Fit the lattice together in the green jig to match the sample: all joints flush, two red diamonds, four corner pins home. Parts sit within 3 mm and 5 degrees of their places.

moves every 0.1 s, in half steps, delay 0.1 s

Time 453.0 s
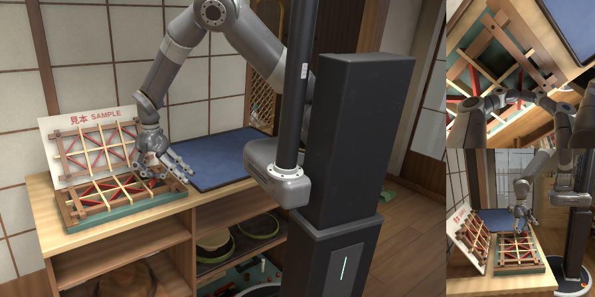C524 R446638497502600500598498483000t500487659i530626655m500509660r470627655e500498457

R500500500
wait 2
R500502502498500500500
R501506504496500501500
R501508506494500499500
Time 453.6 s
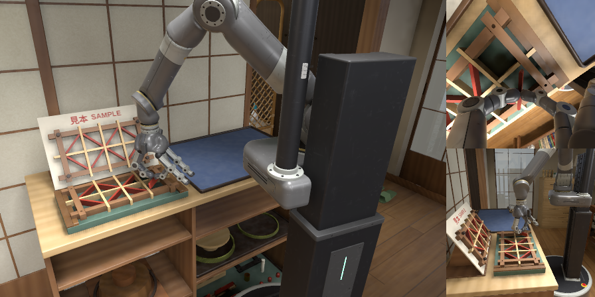C524 R445639497502600498598498483000t500487659i530626655m500509660r470627655e500498457

R501506504
R501504504498500500500
R501502504
R501502506
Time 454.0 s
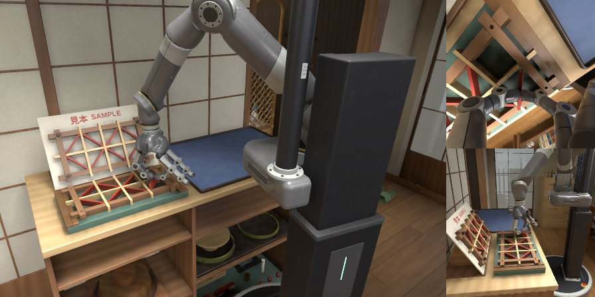C524 R446640498502600496598497483000t500487659i530626655m500509660r470627655e499499460

R501504504
R500504500502500500500
R500506498504500499500
R500510498506500501500
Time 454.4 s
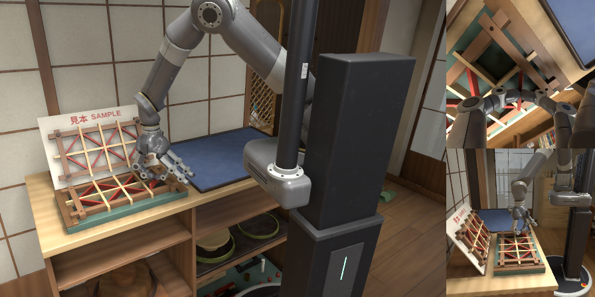C524 R446641498502600497598497483000t500487659i530626655m500509660r470627655e498499460

R499512496506500501500
R501512498504500499500
R500510498
R500500500500500500500
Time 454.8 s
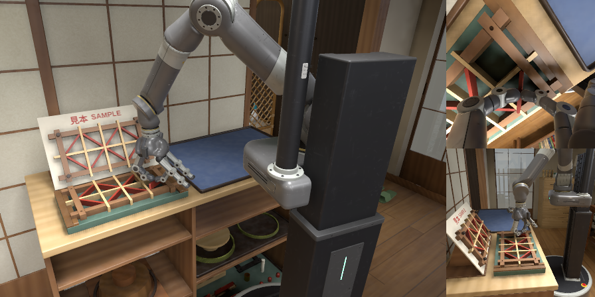C524 R445643498502600500598498483000t500487658i530626655m500509660r470627655e497501458

hold
hold
hold
R500500498
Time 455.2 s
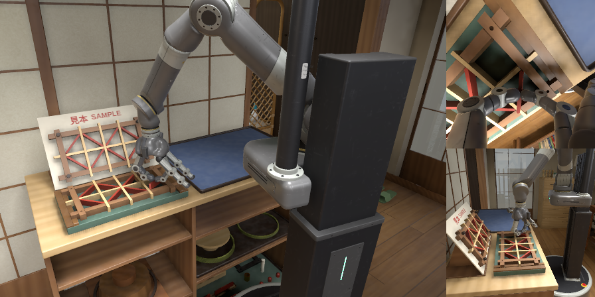C524 R445642498502600500599498483000t500487659i530626655m500509660r470627655e498501458

hold
R500496498
R500486498
R500478498
R502474500
